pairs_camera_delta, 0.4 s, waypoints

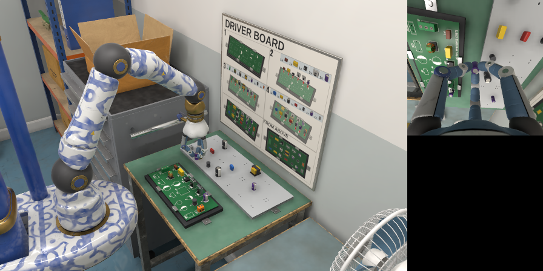R -25 65 1356, 2 83 56, 98 -12 16, 12, tips 0 -14 146, 13 7 146, -12 7 146. Base. Camera 879, -1 -84 -55

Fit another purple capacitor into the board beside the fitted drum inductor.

position x=-16 y=+63 z=-91 rotation rx=-0.8 ry=-24.6 rz=-15.9 grip=-12 thumb thumb_x=+0 thumb_y=+3 thumb_z=-1 index index_x=-3 index_y=-2 index_z=-1 middle middle_x=+4 middle_y=-3 middle_z=-2 | base forward=+0 left=+0 turn_left=+0.0
